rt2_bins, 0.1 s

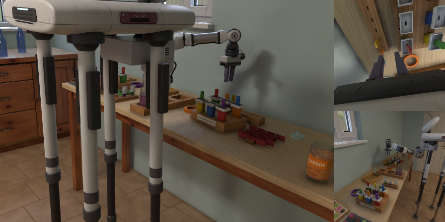R 743 16 1064, -1 1 -100, -100 6 1, 26. Base. Camera -589 -966 1407, 65 70 -31, 74 -67 4

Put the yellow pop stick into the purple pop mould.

0 135 125 116 128 128 131 194 128 128 128
